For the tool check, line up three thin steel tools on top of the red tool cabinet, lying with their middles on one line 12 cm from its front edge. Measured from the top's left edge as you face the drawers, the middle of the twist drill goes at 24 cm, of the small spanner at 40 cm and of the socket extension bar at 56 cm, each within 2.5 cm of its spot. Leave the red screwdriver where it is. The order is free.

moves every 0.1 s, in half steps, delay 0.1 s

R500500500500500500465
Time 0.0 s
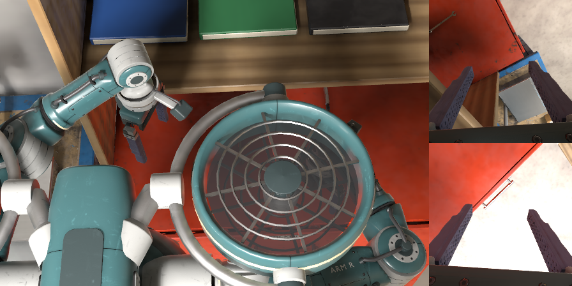C562 R537804379500600501567501426080e557745327 L460763390501600501461501408080e414725365

R498502505503518501500 L484506499503500505500
R496508511507544501500 L459514497507500514500e471504505
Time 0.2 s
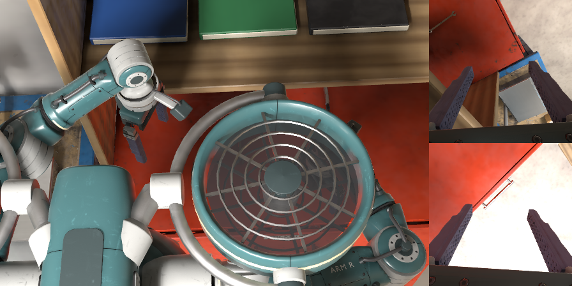C562 R537804380500600502565501424080e557745327 L459764390500600501461501408080e413726365

R493514519512572503500 L429524494513500523500e449500508
R491516524516592506500 L410528491515500528500e437496507
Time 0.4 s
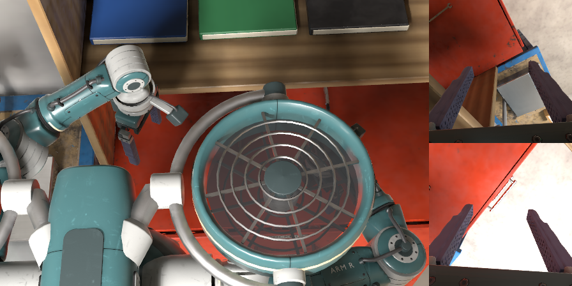C562 R536806381500600506546505411069e557746327 L452766389493600505461502408080e409726366

R489516525517604512500 L400532489515500533500e433494503
R490516527518608514500 L396532491516498534500e440490499
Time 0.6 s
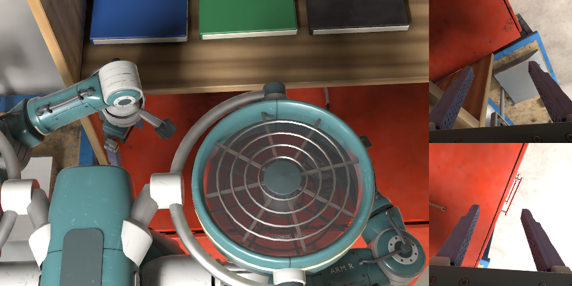C562 R535807384499599511512511401051e557747326 L443769388483598511461503408080e402725366

R490518527517610518500 L394532490517498536500e446492497
R490518527518610520500 L394530490516498534500e446492494
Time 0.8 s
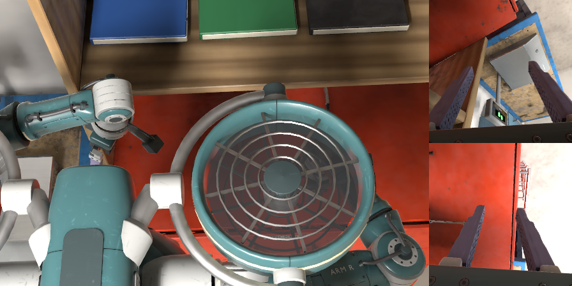C562 R534809387499598517475517405045e557748325 L432772387471594517461504408080e396724366

R490518527518610525500 L405528489515500533500e453498493
R490516527517608527500 L419524492513500527500e462500494
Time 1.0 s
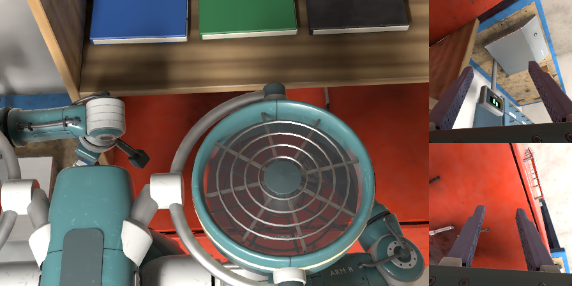C562 R533811389499597524440519422045e556750324 L422775386461589522460505408080e391724365

R491516528517606532500 L447516496508500518500e480500496
R491516528516606534500 L473506499
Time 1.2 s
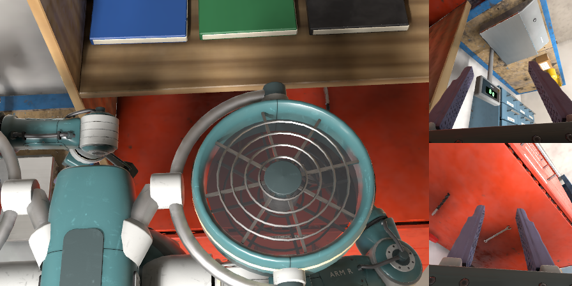C562 R532812392499595530415515450045e556752324 L416777386455586525460505409080e388724365

R490518527518604538500
R490516527517602541500
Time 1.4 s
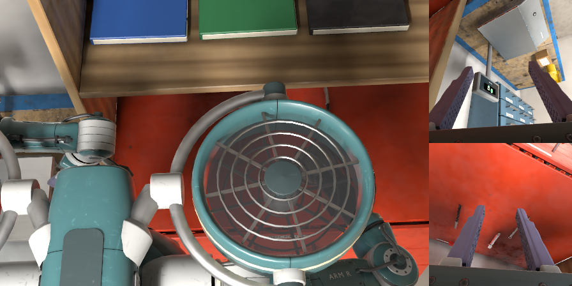C562 R531814395499593536401505484045e555755323 L415777386454585525460505409080e388724365

R490516527517602545500
R490516527516600548500 L500500500501500502500
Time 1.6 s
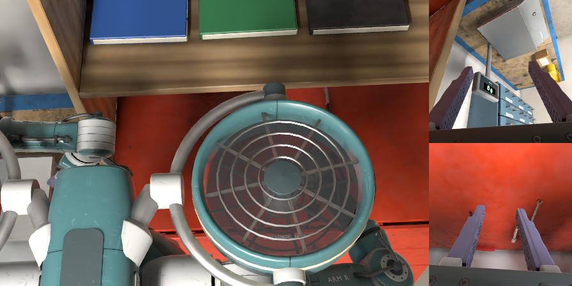C562 R530816397498591541402490518045e553759321 L415777386454585525460505408080e388724365

R489516525517598550500
R490516527516598552500
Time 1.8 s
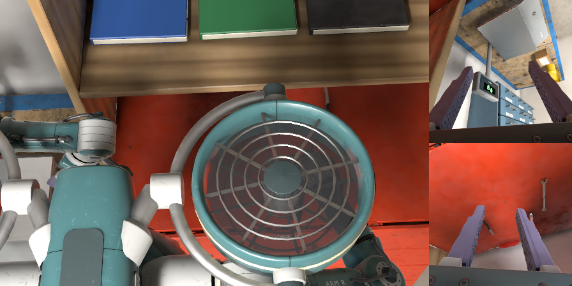C562 R529817400498588547417472548045e550764320 L415777386453585525460505408080e388724365

R490516527517596556500
R490516527516594559500
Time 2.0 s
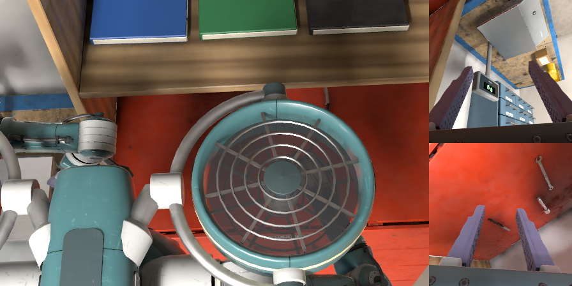C562 R528819403498585552443456569045e546770318 L415777386453585525460505408080e388724365

R490516527516592563500
R490516527516590563500
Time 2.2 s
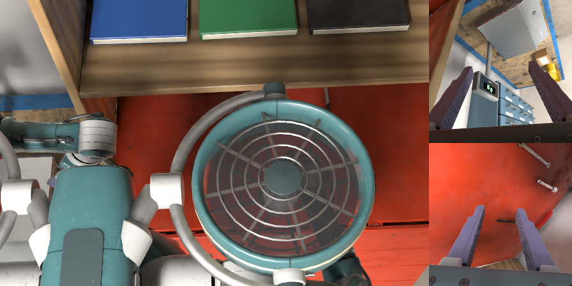C562 R527820405497582558479443579045e540776316 L415777386453585525460505408080e388724365

R491516524515586566500
R489514525517584569500
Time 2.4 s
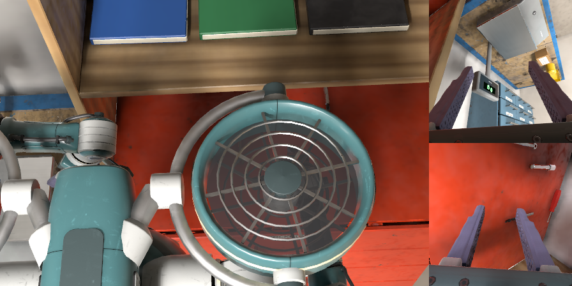C562 R526822408497578563516439577045e532782315 L415777385453585525460505408080e388724365

R490514527516582572500
R490516527515580575500
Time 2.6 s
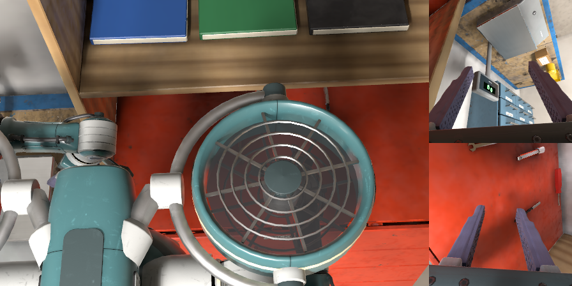C562 R525824410497574567552443564045e524786315 L415777385453585525460505408080e388724365

R490514527516578576500
R489514525515576579500
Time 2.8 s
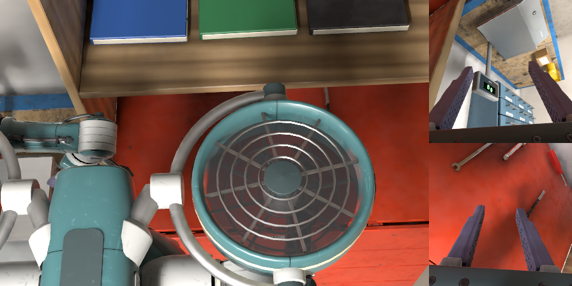C562 R525825412496571571574454550045e520787315 L415777386453585525460505408080e388724365

R490514522514568573500
R494510520512556563500
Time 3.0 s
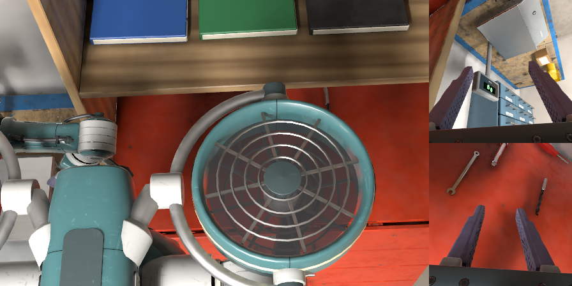C562 R523827415497565576596481521045e507790317 L415777386453585525460505408080e388724365

R495508513508538545500
hold
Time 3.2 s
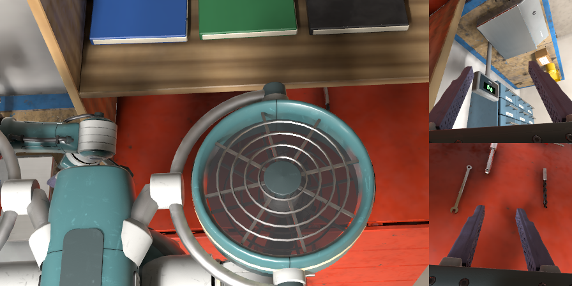C562 R523827417497562578600498506045e503790319 L415777386453585525460505408080e388724365

hold
hold
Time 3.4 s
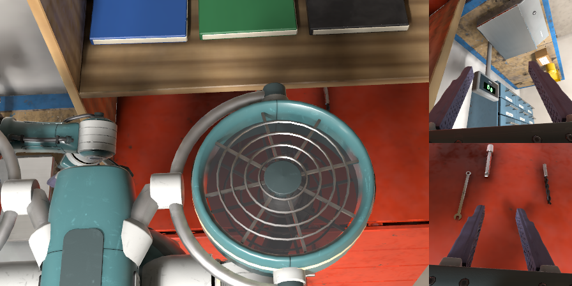C562 R523828417497562579600500504045e502790319 L415777386453585525460505408080e388724365

hold
R500498500500500500500
L500502500
L500506500
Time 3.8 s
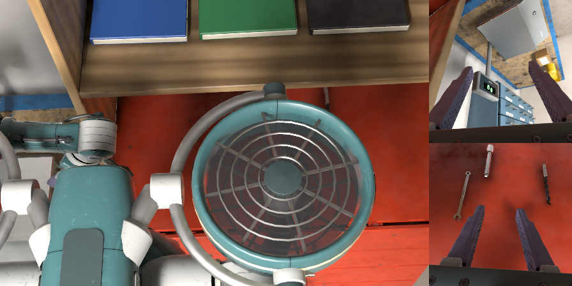C562 R523827417497562579600500504045e502790319 L415777386453585525460505408080e388724365

Re504510498 L500510500e500512500
Re504516498 L500514500e500516500
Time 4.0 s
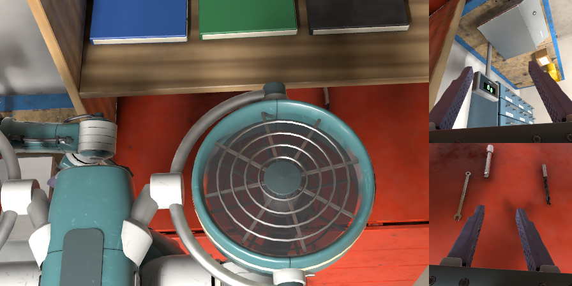C562 R523827417497562579600500504045e503790319 L415778386453585525460505408080e388725365

Re502522499 L500518500e500520500
Re498522501 L500522500e500520500
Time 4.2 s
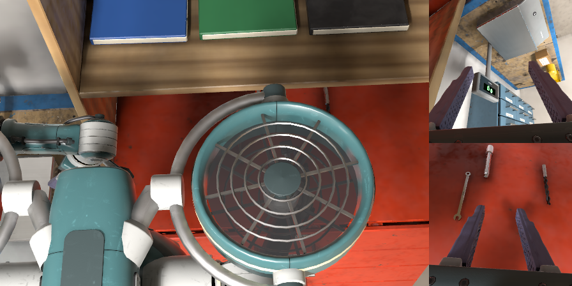C562 R523827417497562579600500504045e503792319 L415780386453585525460505408080e388727365

Re499526503 L500526500e500526500
Re499530503 L500528500e500530500
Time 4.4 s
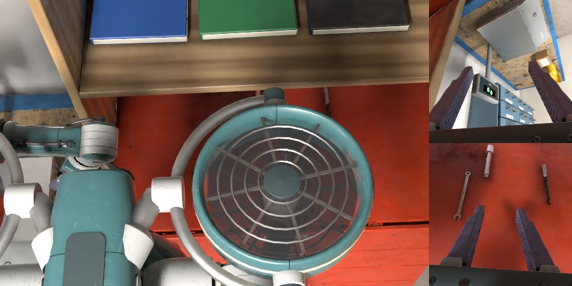C562 R523827417497562579600500504045e503795319 L415782386453585525460505408080e388729365

Re500532504 L500532500e500532500
Re501534506 L500534500e500534500
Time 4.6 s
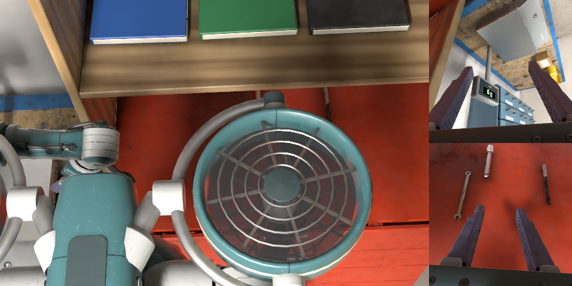C562 R523827417497562579600500504045e503798319 L415785386453585525460505408080e388733365

R500498500e501538506 L500538500e500538500
Re502540508 L500540500e500542500
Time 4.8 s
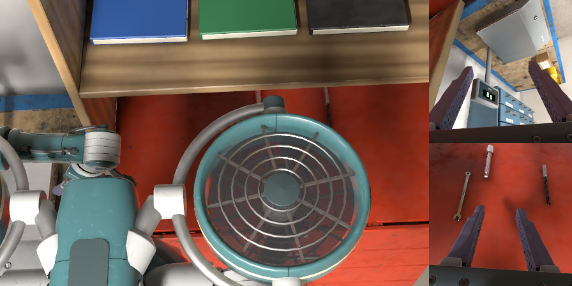C562 R523827417497562579600500504045e503800320 L415788386453585525460505408080e388734365

Re502542510 L500544500e500544500
Re504542514 L500546500e500546500
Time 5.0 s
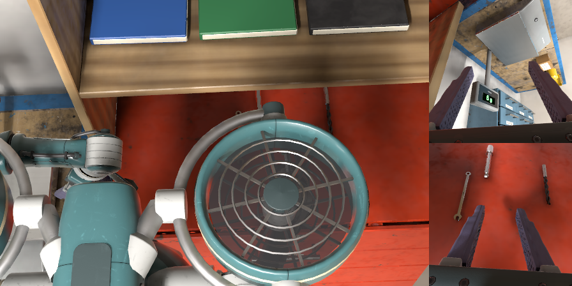C562 R523827417497562579600500504045e503806321 L415793386453585525460505408080e388741365

Re505542515 L500548500e500546500
Re505542515 L502548499e500546500
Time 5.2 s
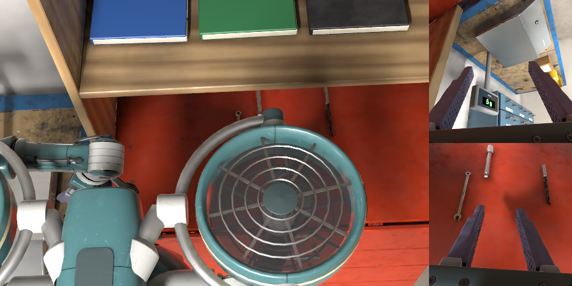C562 R523827417497562579600500504045e503810322 L415797386453585525460505408080e388745365

Re506542517 L500548500e500548500
Re507542519 L500550500e500548500
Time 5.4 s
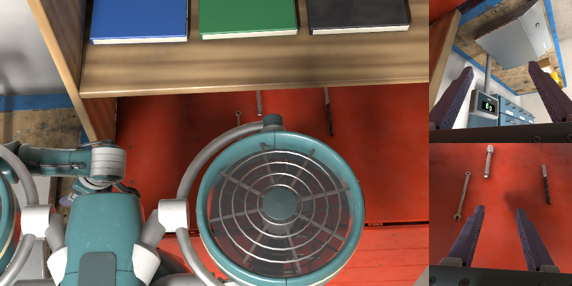C562 R523827417497562579600500504045e504814324 L415802385453585525460505408080e388750365

Re507540521 L500550500e500548500
Re508538523 L500550500e500548500
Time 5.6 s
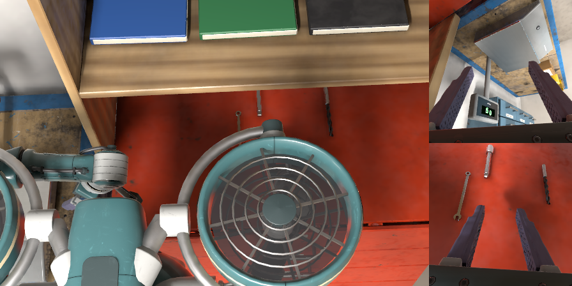C562 R523827417497562579600500504045e504818326 L415807386453585525460505408080e388755365

Re508538523 L500548500e500546500
Re509536524 L500548500e500546500
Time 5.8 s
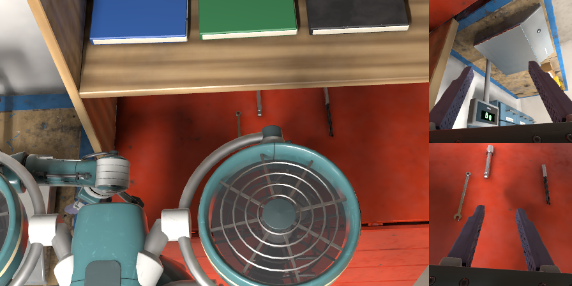C562 R523827417497562579600500504045e505822328 L415812385453585525460505408080e388760365

Re509534524 L500544500e500544500
Re509532524 L500542500e500544500
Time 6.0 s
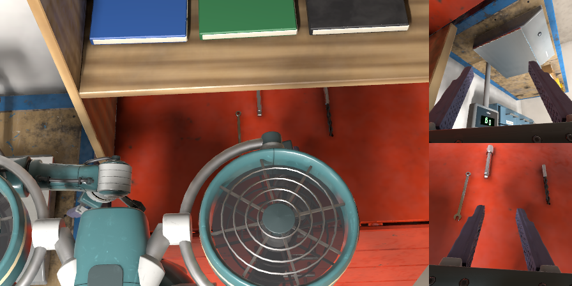C562 R523827417497562579600500504045e506825331 L415817385453585525460505408080e388764365

Re510532526 L500540500e500542500
Re511532528 L500540500e500542500
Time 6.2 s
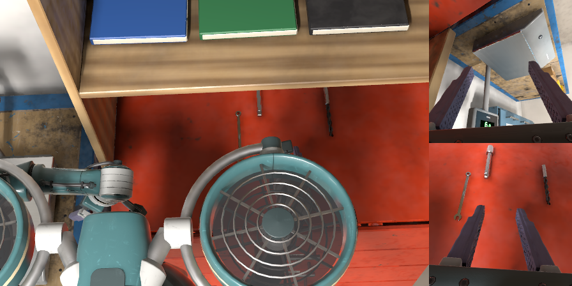C562 R523827417497562579600500504045e507827332 L415820385453585525460505408080e388766365

Re511530528 L500540500e500542500
Re511528528 L500538500e500540500
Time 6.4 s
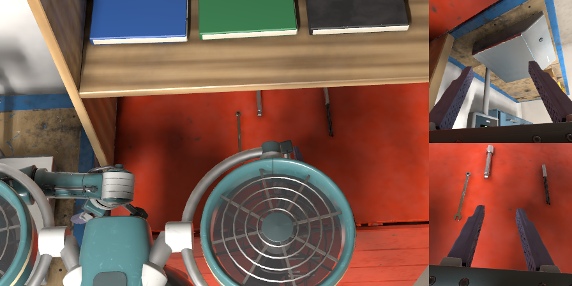C562 R523827417497562579600500504045e508831336 L415825385453585525460505408080e388773365

R501500502e511526528 L500536500e500538500
Re511524528 L500532500e500536500
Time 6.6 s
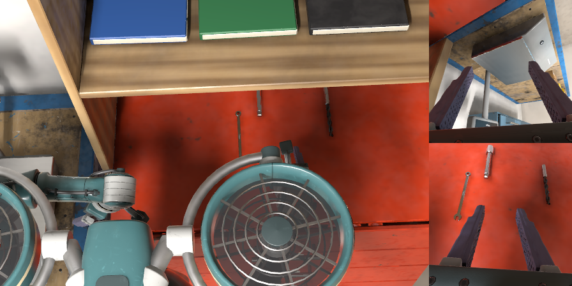C562 R523827417497562579600500504045e509834339 L415829385453585525460505408080e388776365

Re508520523 L500530500e500532500
R500502500e507516519 L500526500e500526500
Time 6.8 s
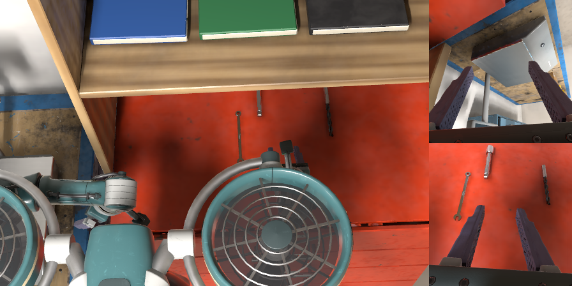C562 R523827417497562579600500504045e510836342 L415832385453585525460505408080e388780365

Re504512514 L500522500e500522500
Re503510512 L500518500e500518500
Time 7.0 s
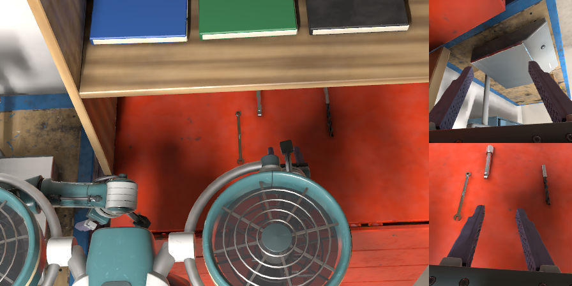C562 R523827417497562579600500504045e511837343 L415835385453585525460505408080e388782365

L500516500e500516500
L500512500
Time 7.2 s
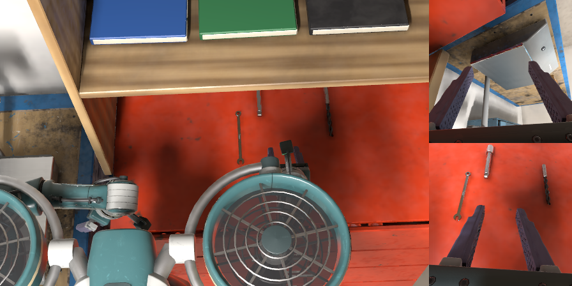C562 R523827417497562579600500504045e511838344 L415836386453585525460505408080e388783365

hold
hold
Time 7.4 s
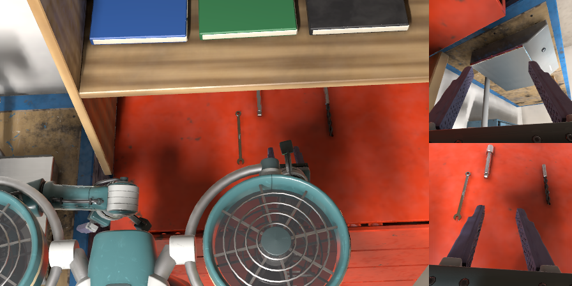C562 R523827417497562579600500504045e511838345 L415837386453585525460505408080e388784365

L500502500
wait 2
R494506525e479498512
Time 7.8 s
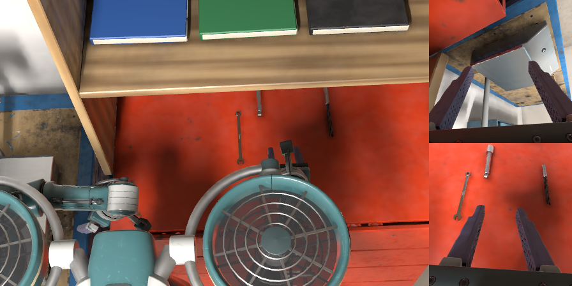C562 R523827417497562579600500504045e511838345 L415837386453585525460505408080e388784365

R487512552502502499500e456490525
R478518581e437480536
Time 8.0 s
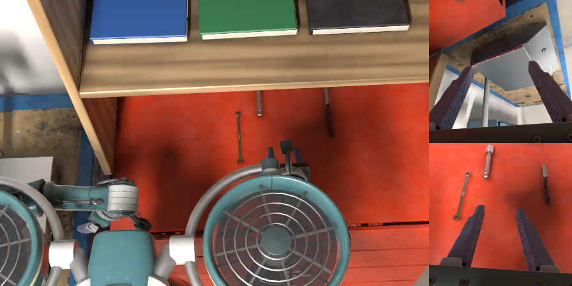C562 R522828420497562579600500504045e507837347 L415837385453585525460505408080e388784365

R476522595503502501500e431470541
R473524608504502500500e443462540
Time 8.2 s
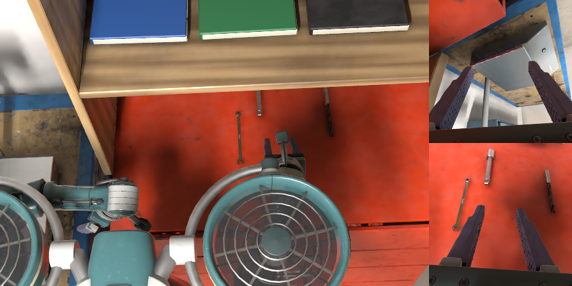C562 R520830428497561579600500503045e501834351 L415837385453585525460505408080e388784365

R471524613
R471524613504502498500
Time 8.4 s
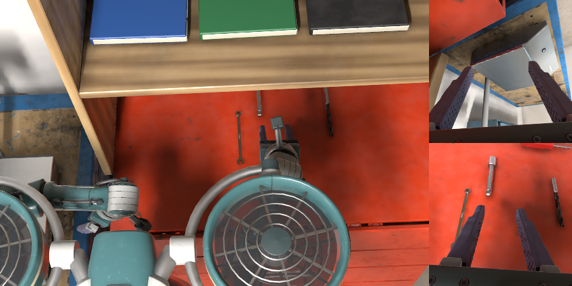C562 R517833439497561579600501503045e497830355 L415837386453585525460505408080e388784365

R473522608504504498500
R476520591e495450536
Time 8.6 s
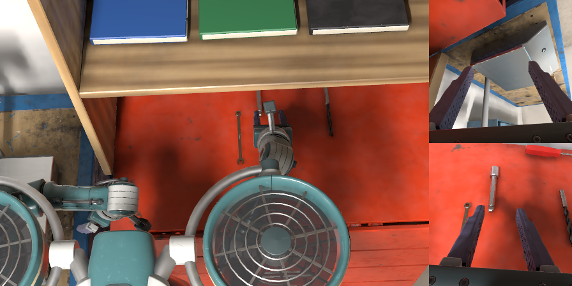C562 R514835450498560580600500503045e497825359 L415837386453585525460505408080e388784365

R482514570e496454529
R490508540e499470516
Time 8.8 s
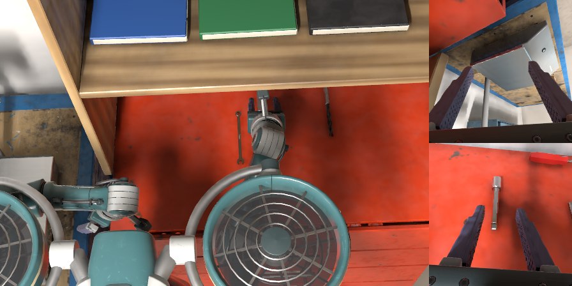C562 R512837459499560580600500501045e497820362 L415837386453585525460505409080e388784365

R496502515503500501500
hold
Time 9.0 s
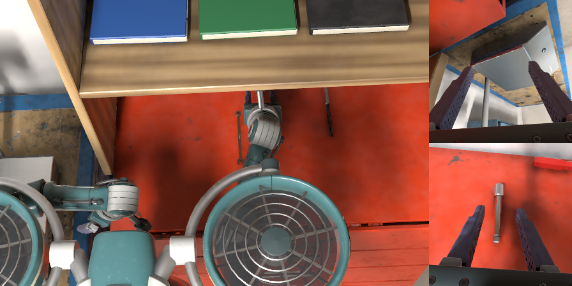C562 R511838462499560580600500501045e497818363 L415837386453585525460505409080e388784365

hold
hold
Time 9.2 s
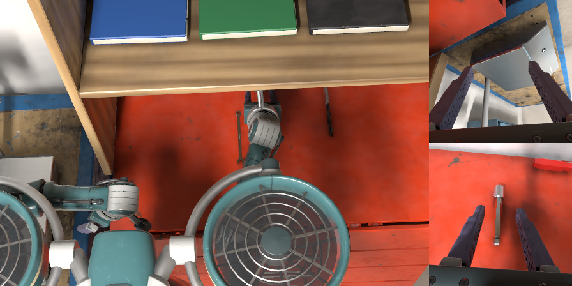C562 R511838462499559581600500501045e497819363 L415837386453585525460505408080e388784365

R499524512500498500500
R497546521500496500500
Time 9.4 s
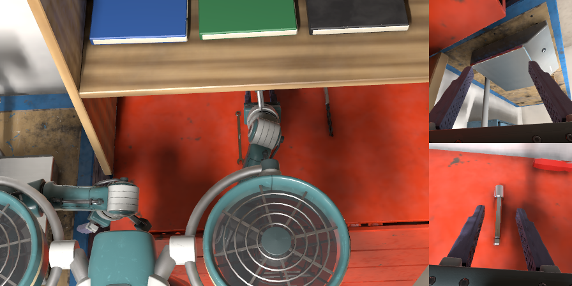C562 R511838462499559581600500502045e497819363 L415837386453585525460505408080e388784365

R498556525
R499550522502498499485
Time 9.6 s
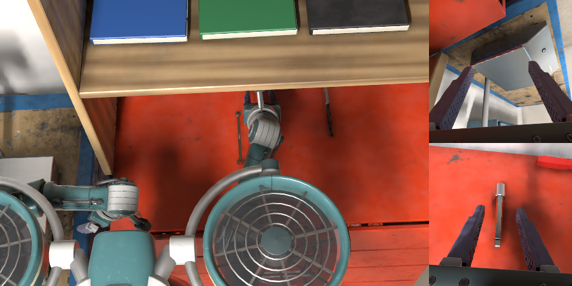C562 R511843465497559581600500503045e499817363 L415837386453585525460505408080e388784365

R500534513
R501520506
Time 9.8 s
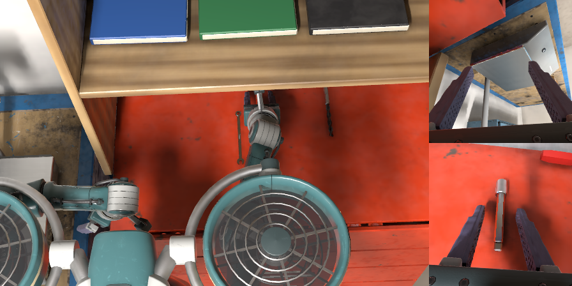C562 R510848467497559581600500504044e500816364 L415837386453585525460505408080e388784365

hold
hold
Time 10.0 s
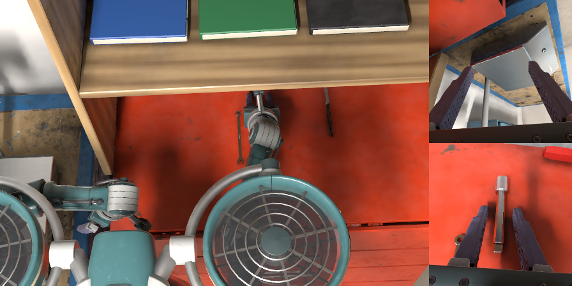C562 R511850467497559581600500504030e501816364 L415837385453585525460505408080e388784365

hold
R499500498500500500470
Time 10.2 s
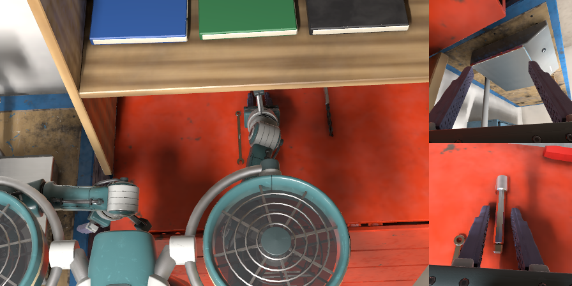C562 R511850467497558581600500504030e501816364 L415837386453585525460505408080e388784365

hold
hold
